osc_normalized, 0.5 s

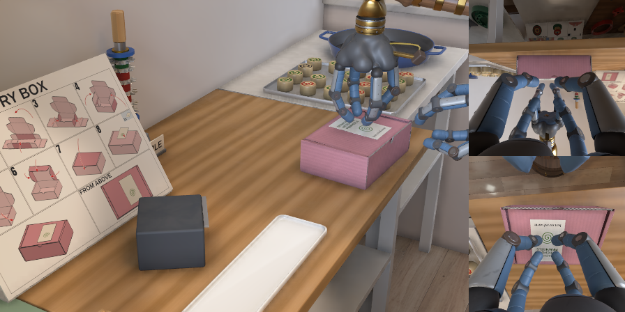R 587 -100 105, 1 0 -100, 76 65 1, 34, tips 0 -26 179, 26 0 179, 0 27 179, -27 0 179. L 435 -88 109, 88 -7 -47, -27 73 -62, 50, tips 0 35 179, 35 0 179, 0 -35 179, -34 0 179. Base. Camera 158 1192 647, 45 -78 -43, -87 -50 -1

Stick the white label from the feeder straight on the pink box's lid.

[-0.096, 0.009, -0.116, 0.000, 0.000, 0.000, 0.66, 0.000, 0.000, 0.000, 0.000, 0.000, 0.000, 0.000, 0.000, 0.000, 0.000, 0.000, 0.000, 0.000, -0.001, 0.000, 0.000, 0.000, 0.000, 0.49, 0.000, 0.000, 0.000, 0.000, 0.000, 0.000, 0.000, 0.000, 0.000, 0.000, 0.000, 0.000, 0.000, 0.000, 0.000]
